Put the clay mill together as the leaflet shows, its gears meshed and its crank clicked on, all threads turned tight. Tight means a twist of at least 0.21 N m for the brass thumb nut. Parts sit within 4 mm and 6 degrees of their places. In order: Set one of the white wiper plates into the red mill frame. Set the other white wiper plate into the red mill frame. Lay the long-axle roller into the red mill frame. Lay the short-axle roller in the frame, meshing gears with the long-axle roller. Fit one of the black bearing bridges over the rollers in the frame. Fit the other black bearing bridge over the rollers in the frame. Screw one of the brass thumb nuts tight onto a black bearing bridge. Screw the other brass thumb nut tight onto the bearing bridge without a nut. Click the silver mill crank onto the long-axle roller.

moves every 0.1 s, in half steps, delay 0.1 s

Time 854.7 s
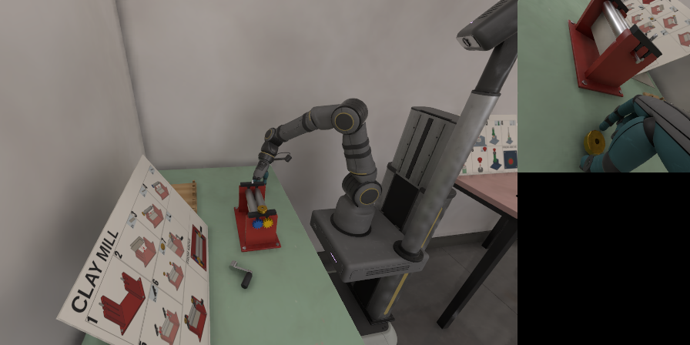C529 R509630453501600500442500418025t513513604i513566606m506537562e572546430

hold
Rt500503500i500497500
Rt500505500i500495500
Ri500495500
Rt500504500i500494500
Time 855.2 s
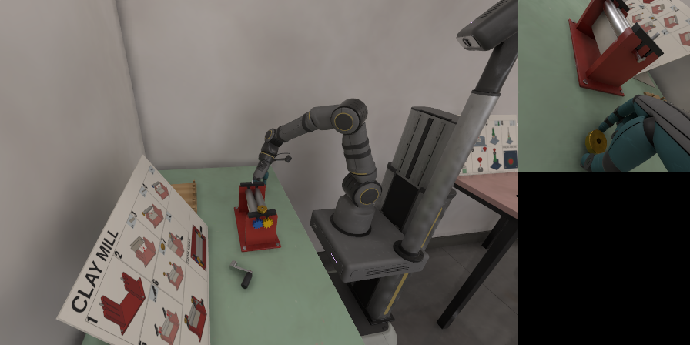C529 R509631453501600500442500418021t513516604i513562606m506537562e572546430

Rt500504500i500494500
Ri500494500
Rt500504500i500494500
Ri500494498
Rt501514496i502485495m500500498
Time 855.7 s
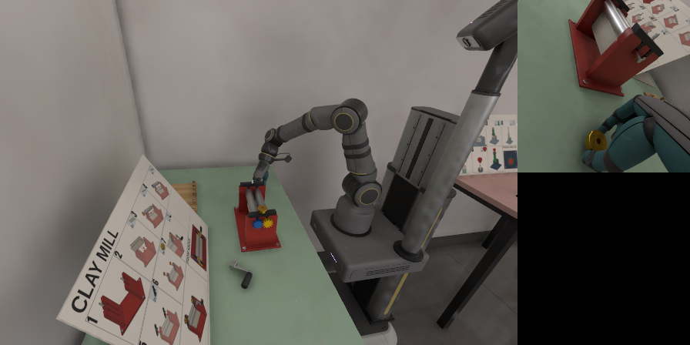C529 R509630453500600500442500418015t513520605i513557606m506537562e572546430

Rt502523492i504477490m500500497
R500496500t502527490i504476490
R498478499t502527490i503475489m500500497
R497454493500502500500t504526491m500500497
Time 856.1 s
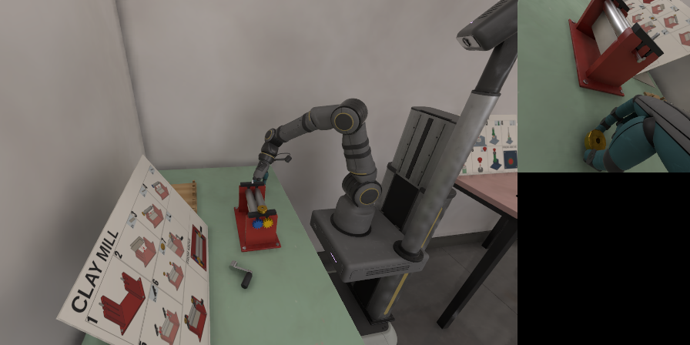C529 R509630453501600500442500418012t512521604i517554605m506537560e572546430

R493424481500508500500
R490400466500514500500m500500497
R486388447500522500500
R482386430500526500500
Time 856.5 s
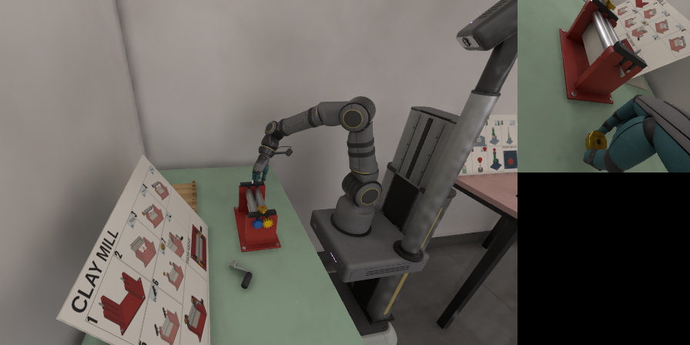C529 R508622451500600500440500420012t512521604i513554605m506537557e579544430

R479392416500532500500t503527490m500500498
R475400407500536500500
R474412402499540502500
R475430403499540502500
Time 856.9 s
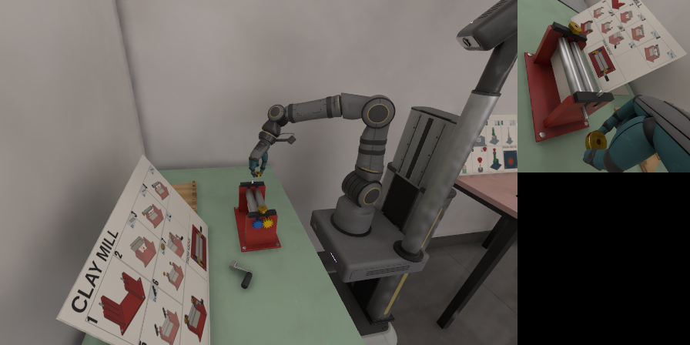C529 R505602438501600501427501432012t513521604i513554605m506537554e594542432

R480466422497532501500
R487500449498520499500
R493514477
hold
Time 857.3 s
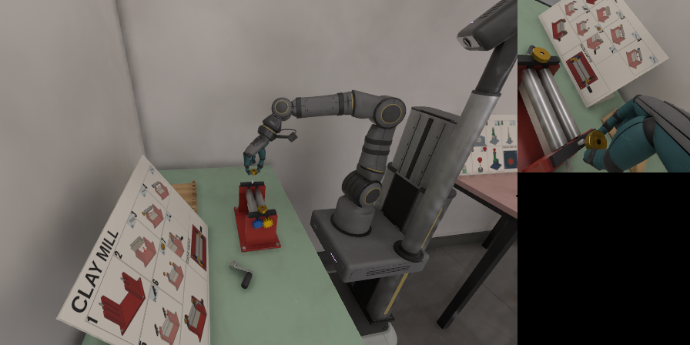C529 R501594424500600500415500448012t513521604i513554605m506537554e599542433

hold
R499500502499500502500
hold
hold
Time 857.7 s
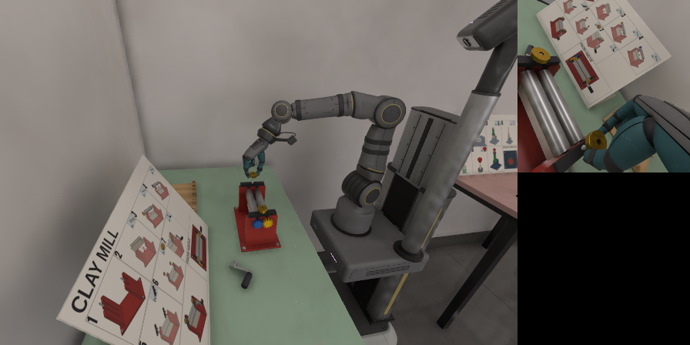C529 R501595423500600500414500448012t513521604i513554605m506537554e599542433

R498504499506500501500
R497508498511502502500
R497510498
R498510499506506501500
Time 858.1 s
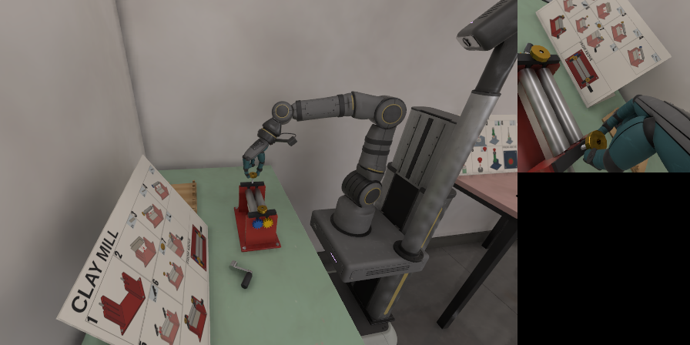C529 R501596423499600502414501449012t513521604i513554605m506537554e600542433

R499508502502510501500
R500506500500518500500
R499506502500528500500
R497508501500536500500
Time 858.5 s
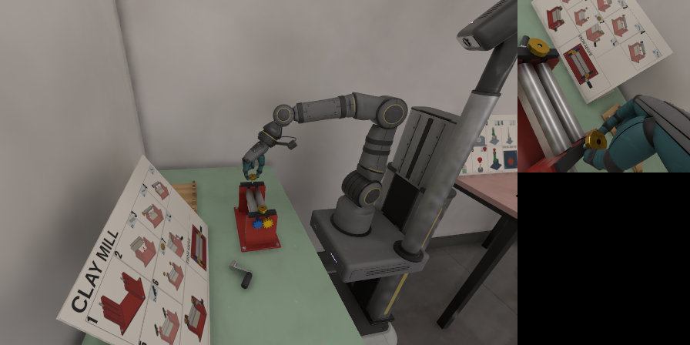C529 R501597422499600505412501452012t513521604i513554605m506537554e601542432

R497508501500542500500
R497508501500546500500
R499506502500550500500
R499506502500556500500
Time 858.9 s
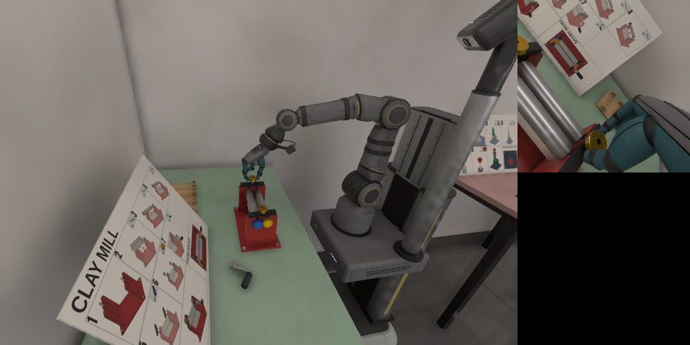C529 R501599423500600505403501474012t513521604i513554605m506537554e603542431

R500504500500566500500
R497504501500576500500
R499502502500592500500
R499502502500608500500
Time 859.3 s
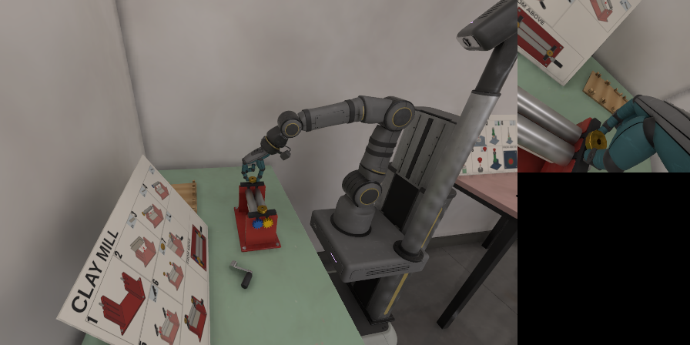C529 R501600423502600504400502504012t513521604i513554605m506537554e603542428

R499502502500620500500
R498502503500626500500
R498502503500616500500
R499502502500598500500
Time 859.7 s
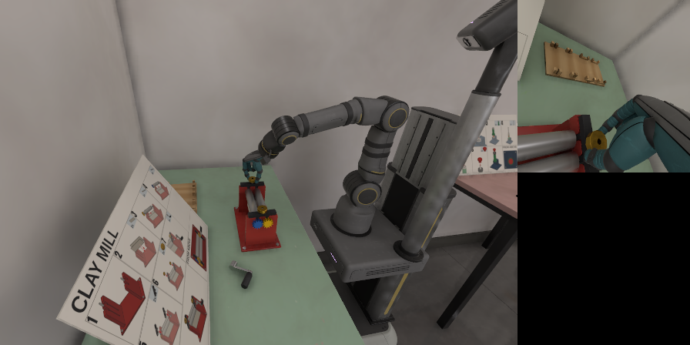C529 R501600423504600502421502561012t513521604i513554605m506537554e595541425

R499502502500564500500
hold
hold
hold
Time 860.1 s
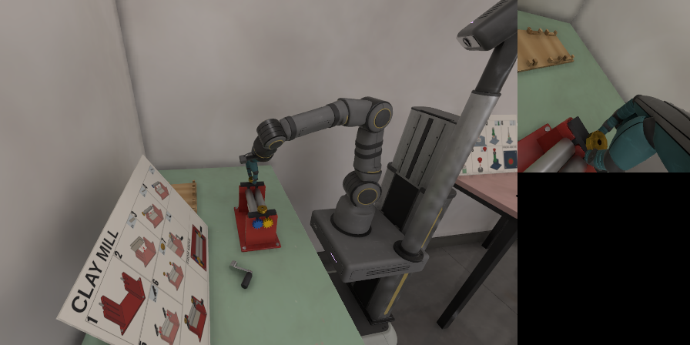C529 R501600423504600500462502593012t512521604i513554605m506537554e585542424

hold
Rt502514496i502487496
Rt500499500i500499500
Ri500501500
Rt500499500i500502500
Rt500499500i500502500
Rt500498500i500502500
Rt501492500i500508500m500499503
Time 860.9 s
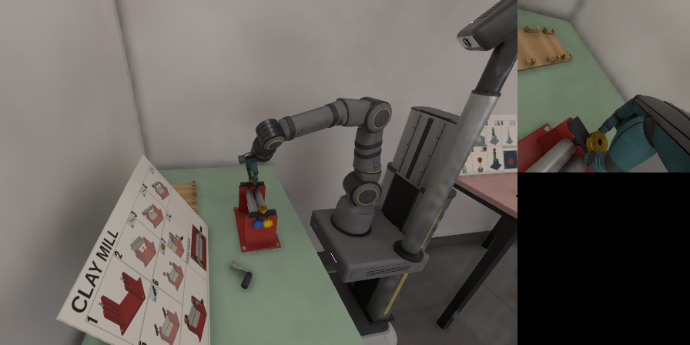C529 R501600423504600500464502593016t511518604i512557605m506537554e584542424

Ri500509500m500500505
Rt501495500m500499506
Rm500500505
Rm499500504
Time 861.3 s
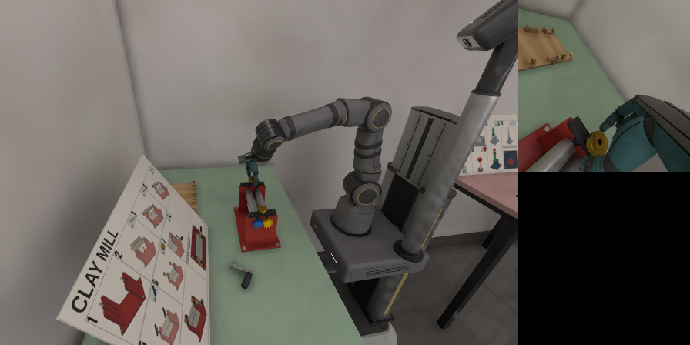C529 R501600423504600499464502593026t512512604i512564605m506536557e584542424

hold
R498498503501500503500
R499496509500500507500m500500501
R492496514502498508500
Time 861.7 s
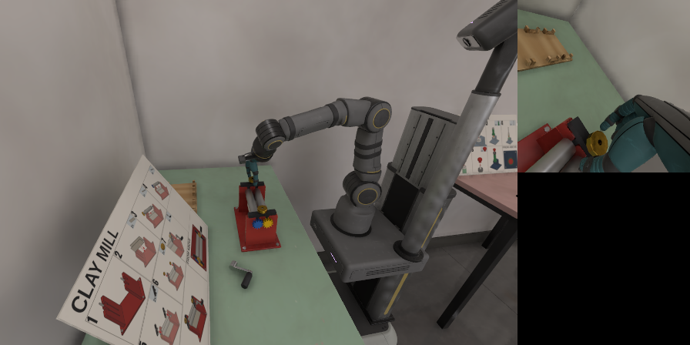C529 R500600423504600500464502593028t512511604i512566605m505536562e584542424

R477498514500492507500
R466498514501486503500
R463500517499482502500t500501500
R470500522500480500500
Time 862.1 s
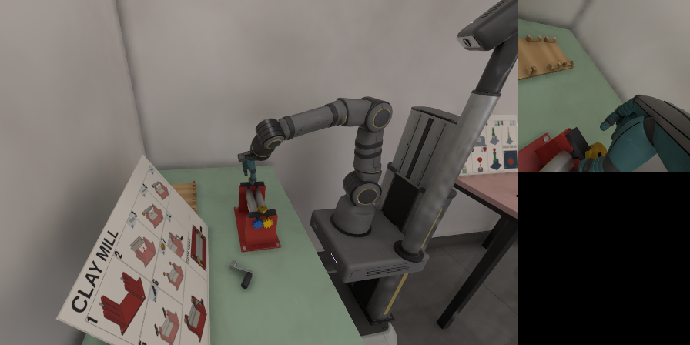C529 R498600425500600500461500592030t512509604i512566605m505536562e585542425

R479500530500480500500t500505500
R492500532500480500500t499507500
R504500531500480500500t498508500
R518500525500480500500t495508499
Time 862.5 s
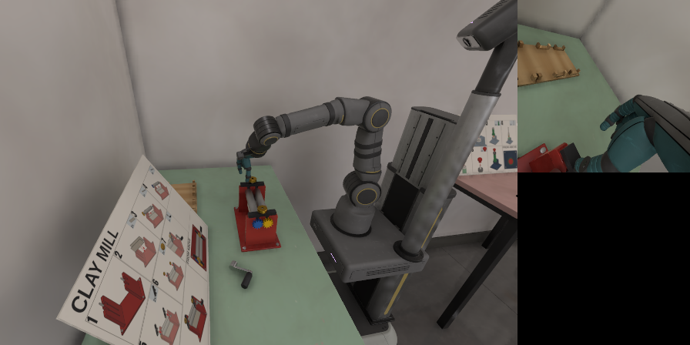C529 R494599428500600500451500587031t517508605i512566605m505536562e585542425

R524500517500480500500t492506499
R528502508500480500500t490501499
R526502495500480500500t491496500
R522502483501480498500t493493501
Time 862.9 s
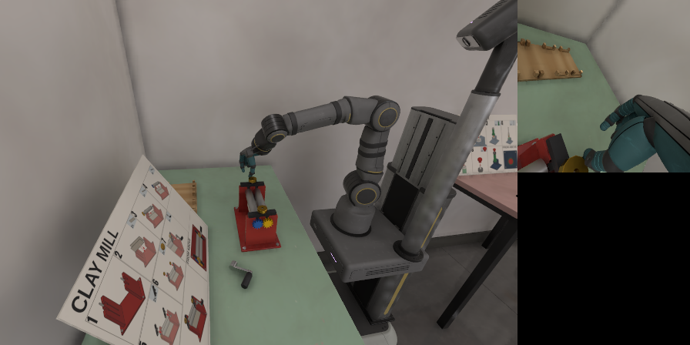C529 R497599432500600500440500580018t513521603i512566605m505536562e591542425

R516500474500480500500t496491501
R507500469500480500500t499491501
R496500469500480500500t502493500
R487500471500480500500t504495500
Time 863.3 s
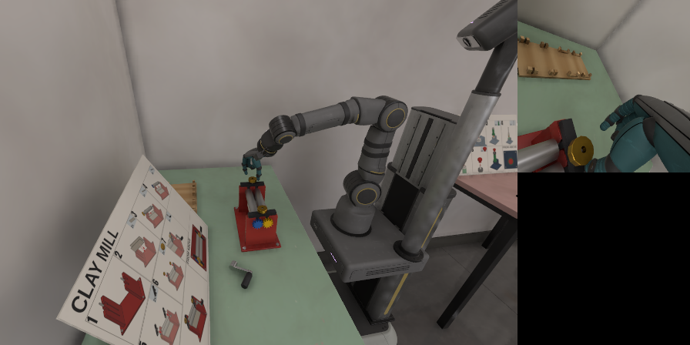C529 R500600428500600500431500573027t506512604i512566605m505536562e596541425

R478502475500480500500t505497500
R471500482500480500500t506500501
R466500493500482500500t506503501
R466500505500482500500
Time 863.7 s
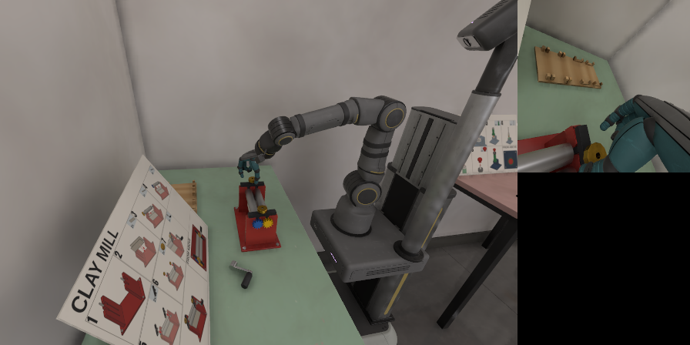C529 R496600424500600500423500564033t511506604i512566605m505536562e595541425

R472502515500482500500t502506500
R481500523500480500500t500508500
R491500530500480500500t498509500
R502500532500480500500t496509500
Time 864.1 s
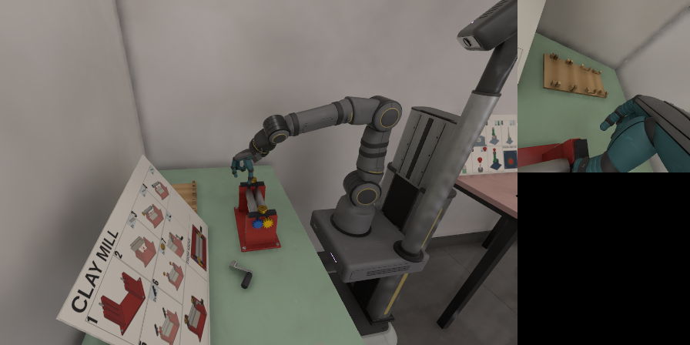C529 R492600425500600500417500555031t519508605i512566605m505536562e592542425

R513500529500482500500t492507499
R521502523500480500500
R529502511500480500500t488498500
R530504497500480500500t489493500
